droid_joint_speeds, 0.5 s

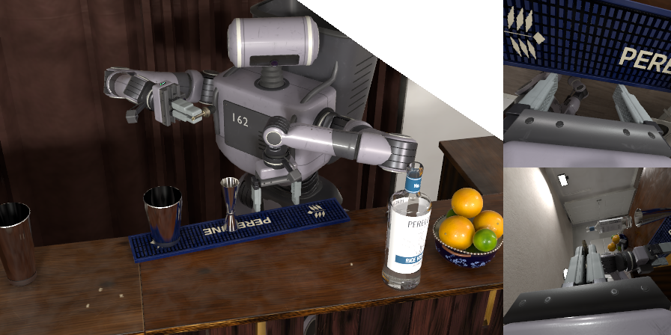R joints 107 25 -79 86 -24 28 42, 466 81 270, 8 100 1, 0 1 -100, 8. L joints 125 55 -102 120 -64 95 120, 344 234 17, -1 0 -100, 83 -56 -1, 93. Torso joints 368. Camera 1550 1139 1061, -66 -54 -53, -63 78 -1

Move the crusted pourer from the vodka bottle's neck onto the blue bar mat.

[0.00, 0.00, 0.00, 0.00, 0.00, 0.00, 0.00, 1.00, -0.01, 0.06, 0.00, -0.03, -0.03, 0.04, -0.15, 0.01, 0.000]
